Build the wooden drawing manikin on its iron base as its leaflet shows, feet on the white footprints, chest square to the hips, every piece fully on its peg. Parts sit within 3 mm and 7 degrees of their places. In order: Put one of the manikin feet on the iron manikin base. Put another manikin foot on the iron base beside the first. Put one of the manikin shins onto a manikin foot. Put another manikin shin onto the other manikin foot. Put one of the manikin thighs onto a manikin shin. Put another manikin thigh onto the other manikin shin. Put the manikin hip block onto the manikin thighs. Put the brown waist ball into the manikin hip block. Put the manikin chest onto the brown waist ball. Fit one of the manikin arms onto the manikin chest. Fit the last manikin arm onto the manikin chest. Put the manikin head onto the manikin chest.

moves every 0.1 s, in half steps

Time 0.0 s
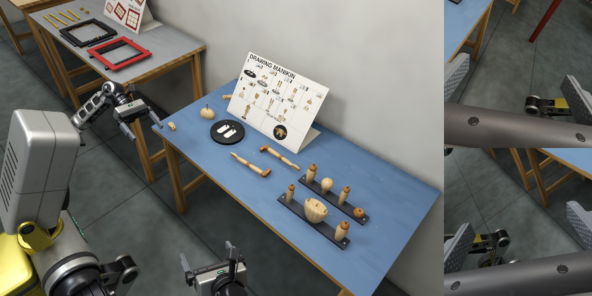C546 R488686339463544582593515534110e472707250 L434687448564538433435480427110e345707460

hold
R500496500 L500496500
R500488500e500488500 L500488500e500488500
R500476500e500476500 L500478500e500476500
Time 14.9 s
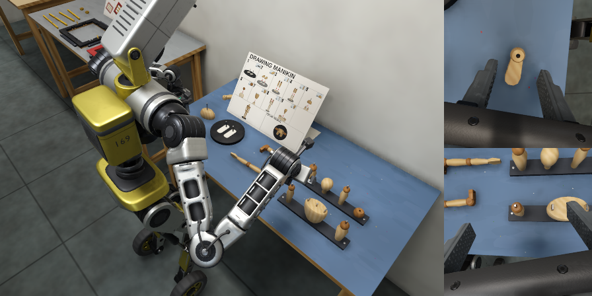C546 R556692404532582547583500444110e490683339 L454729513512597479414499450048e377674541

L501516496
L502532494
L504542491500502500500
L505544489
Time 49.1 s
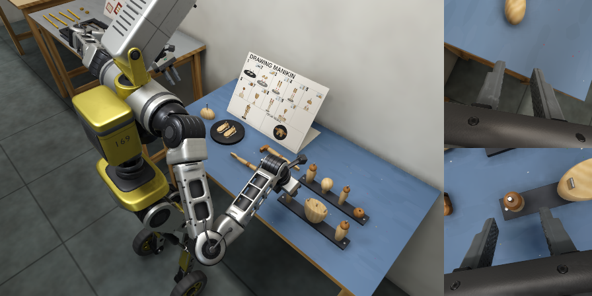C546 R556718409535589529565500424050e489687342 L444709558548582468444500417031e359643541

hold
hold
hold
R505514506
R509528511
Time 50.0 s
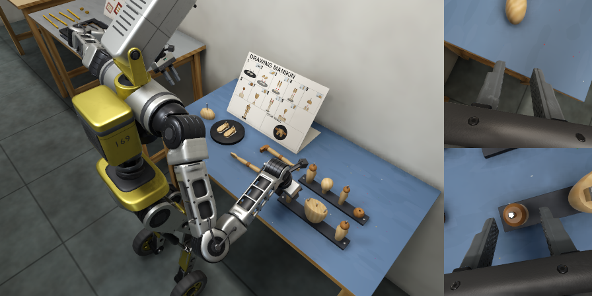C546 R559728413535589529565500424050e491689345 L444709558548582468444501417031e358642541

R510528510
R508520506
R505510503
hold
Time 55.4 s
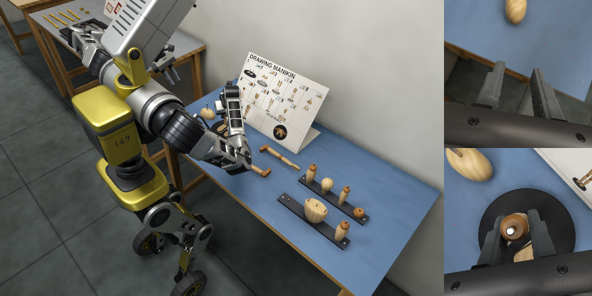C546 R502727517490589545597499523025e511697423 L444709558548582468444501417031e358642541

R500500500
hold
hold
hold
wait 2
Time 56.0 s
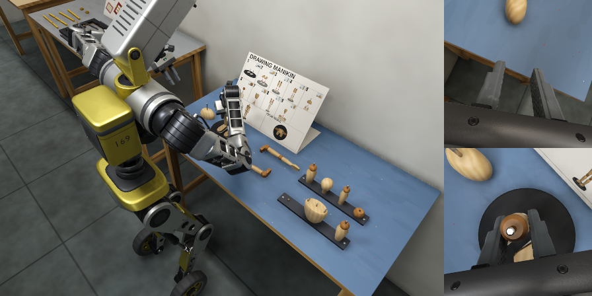C546 R502727517490589544597499523025e512697424 L444709558548582468444501417031e358642541

hold
R500500500500500500524
hold
hold
hold
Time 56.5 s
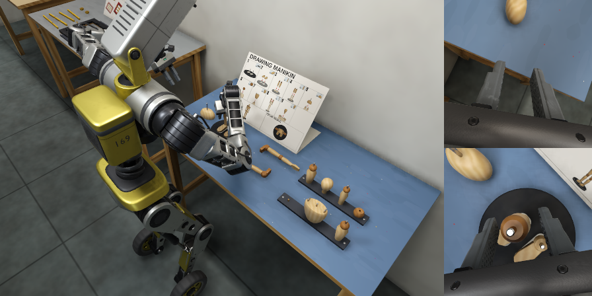C546 R502727517490589544597499523049e512697424 L444709558548582468444501417031e358642541

R501498498
R504484491
R505466482
R510448473500500500503
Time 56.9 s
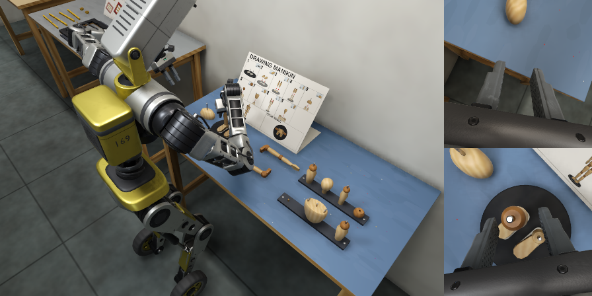C546 R503722515490589545597499523049e513697422 L444709558548582468444501417031e358642541

R518440461500504500500
R543446442500516500500
R566454427500526500500e525500444
R579458419501530498500e523500436
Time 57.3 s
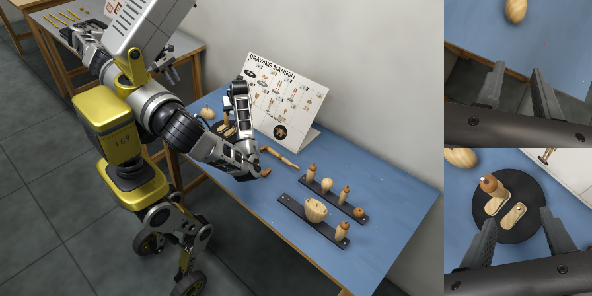C546 R514710501497589546600499509052e519696414 L444709558548582468444501417031e358642541

R582458418503532500500e526496432
R584464415503534500500e525492430
R587468415501534498500e538476419
R589472416501534498500e536468415
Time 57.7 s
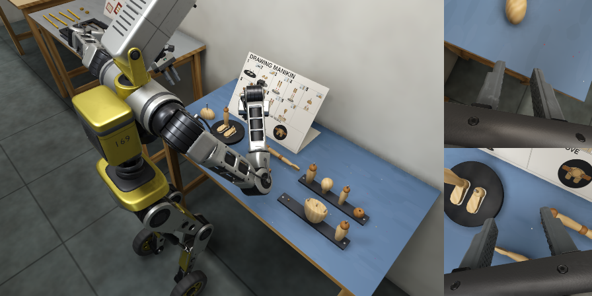C546 R533702483510588547599498484052e525693398 L444709558548582468444500417031e358643541

R592476415503534500500e520474419
R590484414503534500500e507480421
R588490413501534498500e500480424
R588498410501534498500e493480424
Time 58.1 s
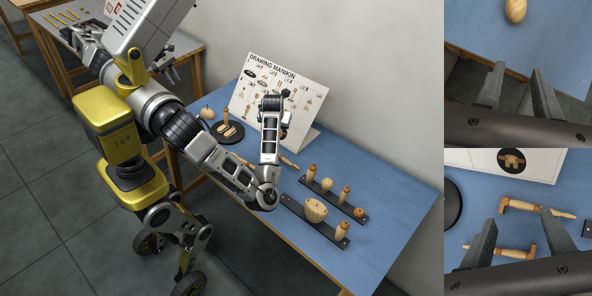C546 R552699464522587545591498460052e527688381 L444709558548582468444501417031e358642541

R587504407501534498500e487482425
R584512405501534498500e480484427
R581520406503534500500
R579526406501534498500
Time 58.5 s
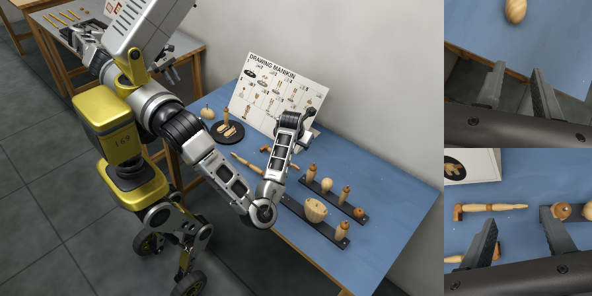C546 R570702443533586540578499438052e523684364 L444709558548582468444500417031e358642541

R579530406501534498500
R579536409501534498500e469500464
R578540411501534498500e473506476
R576544414501532498500e479508485
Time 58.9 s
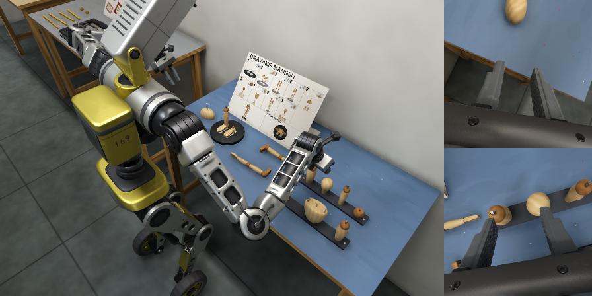C546 R587710424543585531560499420052e518683356 L444709558548582468444501417031e358642541

R573546417501530498500
R562540429501526498500
R549532444501520498500
R534522463501514498500
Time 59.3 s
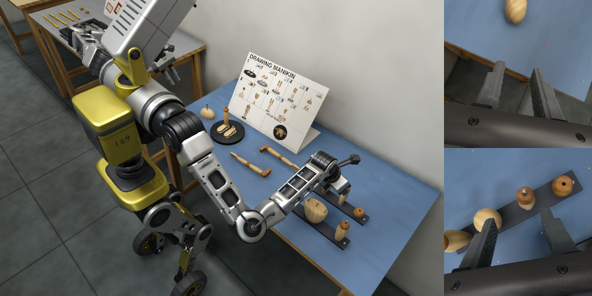C546 R600718409548584524545500411052e516684355 L444709558548582468444501417031e358642541

R521514478501510498500
R510506490
hold
hold
hold
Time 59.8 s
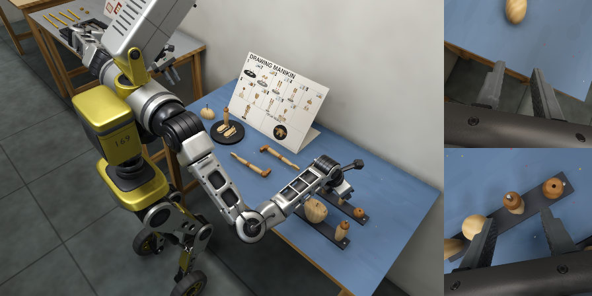C546 R602719407549584523543500410052e515685355 L444709558548582468444501417031e358642541

R505514506
R512526511
R518536513
R520540514
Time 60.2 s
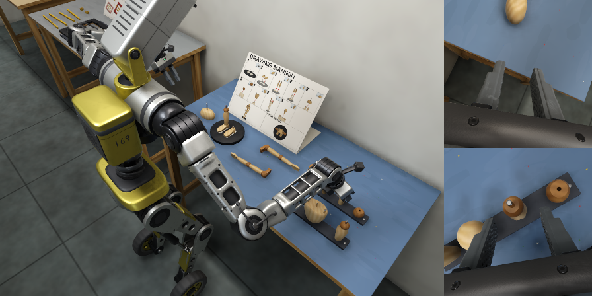C546 R605725409549584523543500410052e517686358 L444709558548582468444501417031e358642541

R520538514
R519534511
R514526508
R511518505
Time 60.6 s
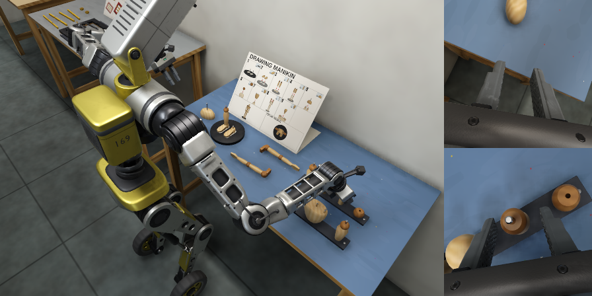C546 R608732412549584523543500410052e518688363 L444709558548582468444501417031e358642541

hold
hold
R500500500
hold
R500500500500500500460
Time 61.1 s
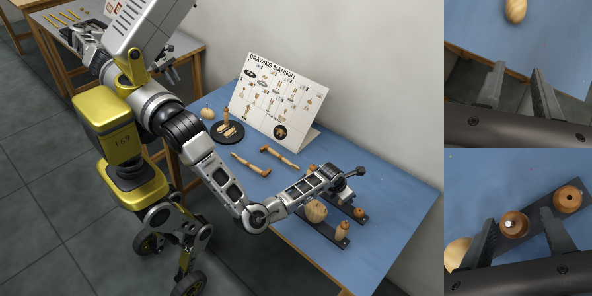C546 R609732412549584523543500410052e519688364 L444709558548582468444501417031e358642541

R500500500500500500460
R500500500500500500460
R500500500500500500490
R500498500500500500490
R500484500500500500490
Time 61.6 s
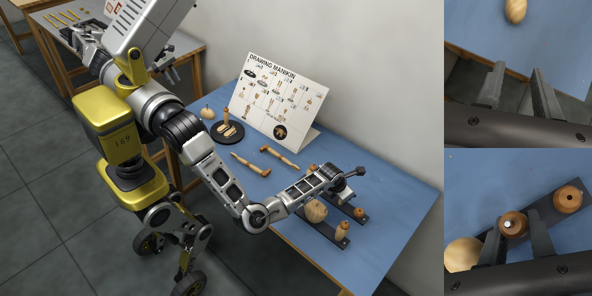C546 R609732412549584523543500410025e519688364 L444709558548582468444501417031e358642541

R500468500
R500454500
R499444502e509488494
R491426509499496502500e512484494
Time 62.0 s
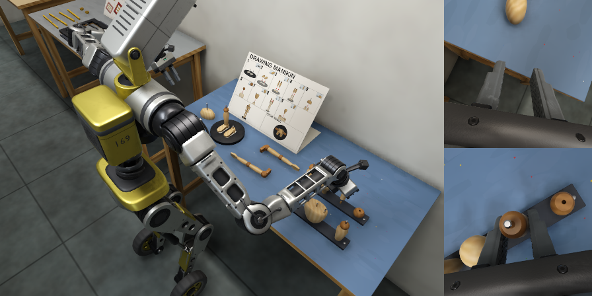C546 R609723412549584523543500410025e520686362 L444709558548582468444501417031e358642541

R481410521499492502500
R467402536500486500500
R451410551500480500500
R435434567500472500500
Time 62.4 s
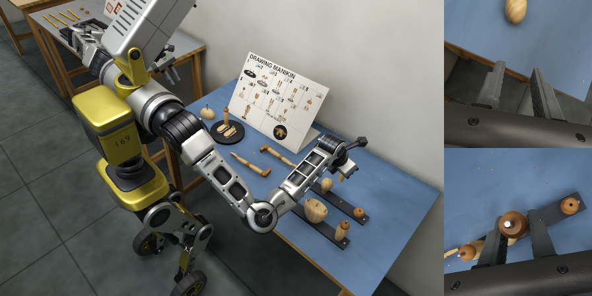C546 R602703419547584528551500414025e524680360 L444709558548582468444501417031e358642541

R422462582500466500500
R415484589502464501500e502512518
R411496591500462503500e502518526
R410502593500462503500e504518530
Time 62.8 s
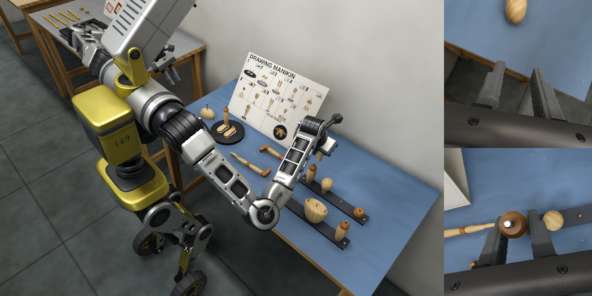C546 R584698438538584539572500431025e525682363 L444709558548582468444501417031e358642541

R411502591500462500500e507518535
R409500590500464500500e508518540
R411500589502464501500e508518547
R411500589502462501500e508518555
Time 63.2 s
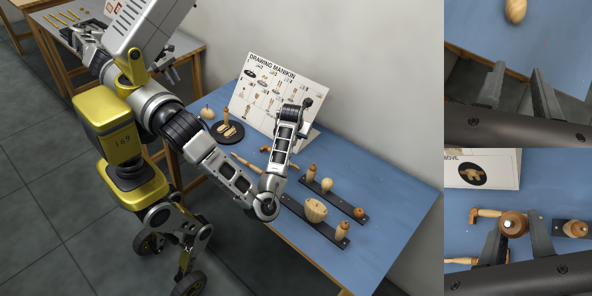C546 R564698457526584548588500453025e526686372 L444709558548582468444500417031e358642541

R411500589502462501500e508518562
R411502589500464500500e506518568
R411506589500464500500e501516572
R412514587502464501500e496518571
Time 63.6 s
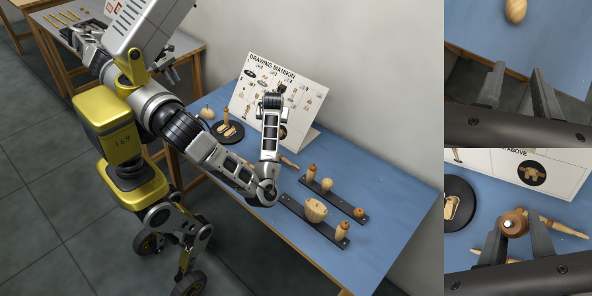C546 R545699477512584553598500479025e528689387 L444709558548582468444501417031e358642541

R413526585502464501500e489518568
R415538582500464500500e482520563
R416546578500466500500
R421552574502468501500
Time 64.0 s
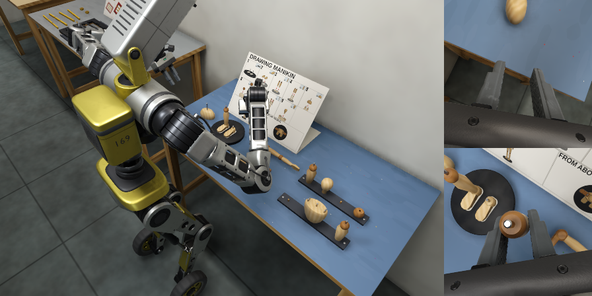C546 R526706495497584554600500506025e524693401 L444709558548582468444501417031e358642541

R426554570502470501500
R440550558500478500500
R454544544500488500500
R470534528502494501500
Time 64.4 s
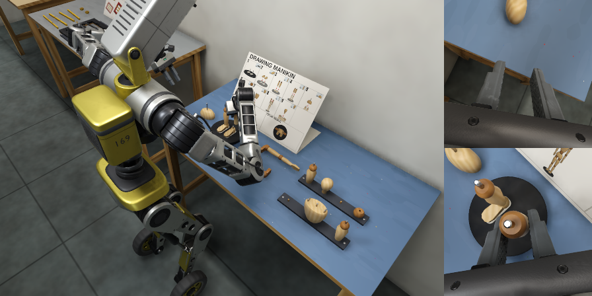C546 R512717508488584552597500522025e520696411 L444709558548582468444501417031e358642541

R484524516
R494512505
hold
hold
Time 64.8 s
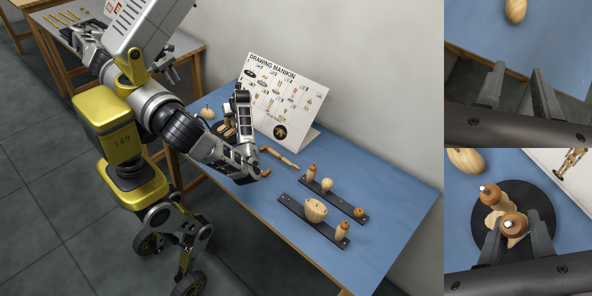C546 R510720510487584553597500523025e518697412 L444709558548582468444501417031e358642541

hold
R502502501
R502506501
R500508500500500503500
R501510498
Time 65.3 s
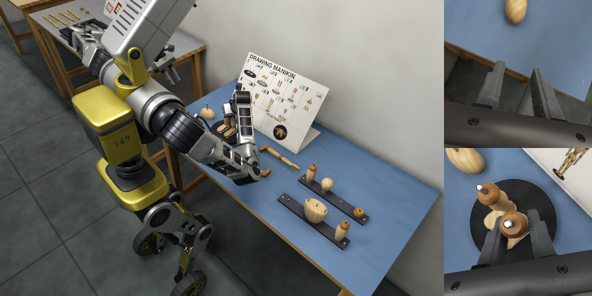C546 R510722510486584553597501523025e518697412 L444709558548582468444501417031e358642541

R501510498500500500500
R500512500
R500512500
R500512500
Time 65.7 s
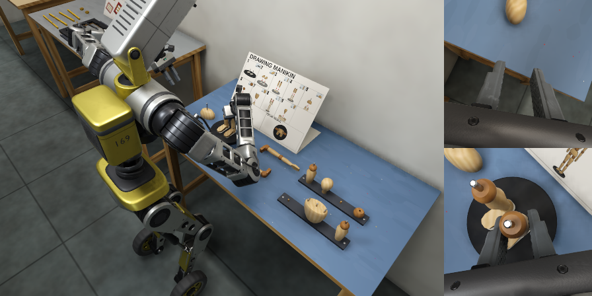C546 R510724510486584553597501523025e517697411 L444709558548582468444501417031e358642541

R500510500
R500510500
R500512500
R500512500
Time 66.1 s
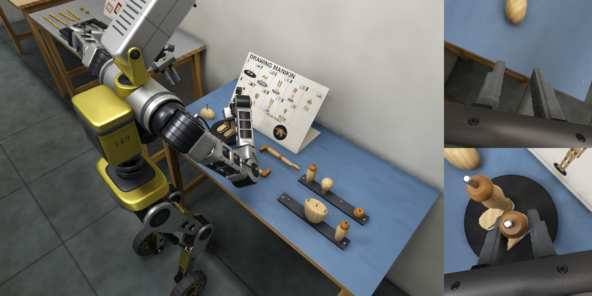C546 R510726510486584553597501523025e517698411 L444709558548582468444501417031e358642541

R500508500e491506499
hold
R500500500
hold
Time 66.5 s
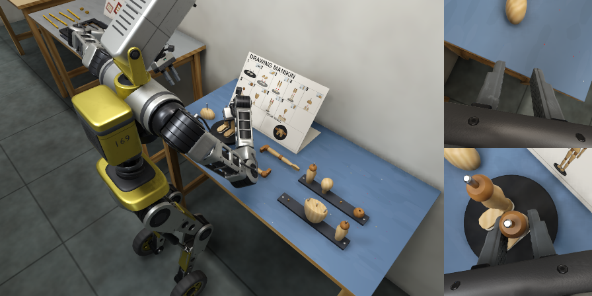C546 R510726510486584553597501523025e516698411 L444709558548582468444501417031e358642541

hold
hold
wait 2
Re507496497
R500500497500500500524
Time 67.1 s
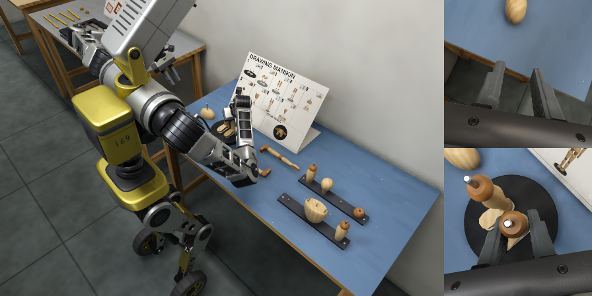C546 R510726510486584553597501523025e516698411 L444709558548582468444501417031e358642541

hold
hold
hold
R500498500
R503482490
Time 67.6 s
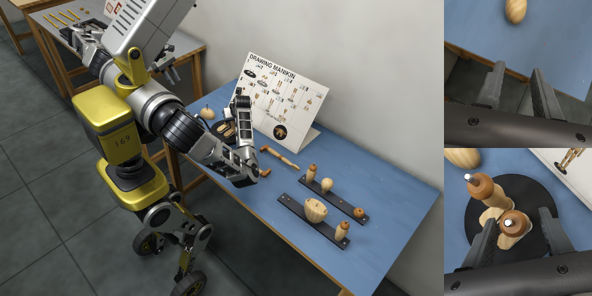C546 R510726509486584553597501523049e517698410 L444709558548582468444501417031e358642541

R506464477500500500513
R515450464500504500500
R526442452500508500500
R549442434500520500500
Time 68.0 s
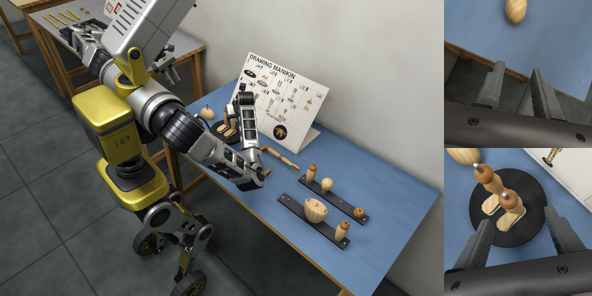C546 R515714500489584554598501519062e521696405 L444709558548582468444501417031e358642541

R571448420500534500500
R584458412500540500500e516488426
R587466407499542502500e508486423
R590480404497542500500
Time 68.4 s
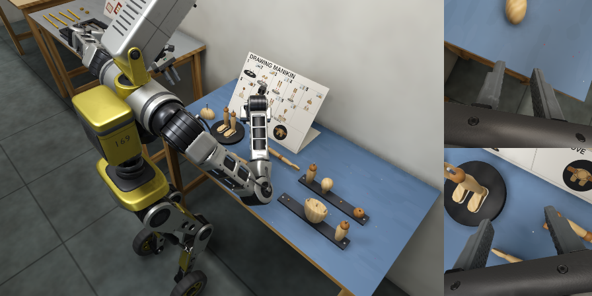C546 R533705481505584555599501489062e525693389 L444709558548582468444501417031e358642541

R592492404498544499500
R592500404498544499500
R591502403500544500500e487476418
R592506401500544500500e481478423
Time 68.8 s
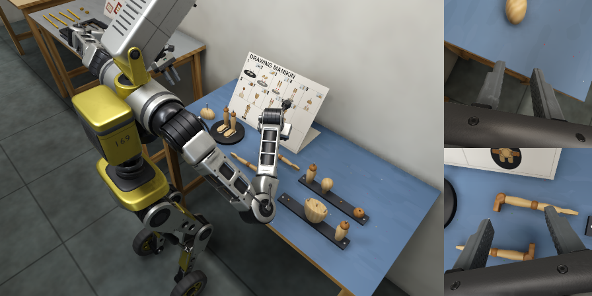C546 R553705460523584550590501457062e523687370 L444709558548582468444500417031e358642541

R591514403498542499500e478478433
R587530405498542499500
R581542410498540499500
R569544424498534499500
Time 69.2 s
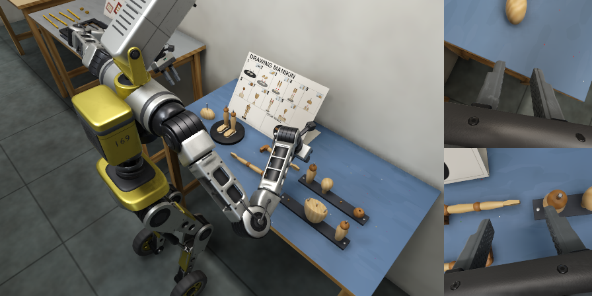C546 R571712440537584540573500432062e518684357 L444709558548582468444501417031e358642541

R555538439498526499500
R537528458498518499500
R521518473500512500500
R511508488
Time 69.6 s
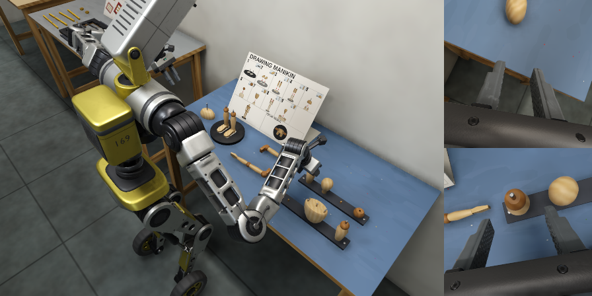C546 R578718431541584535564500424062e515683354 L444709558548582468444501417031e358642541

hold
R500500500
hold
R499502502
R504514508
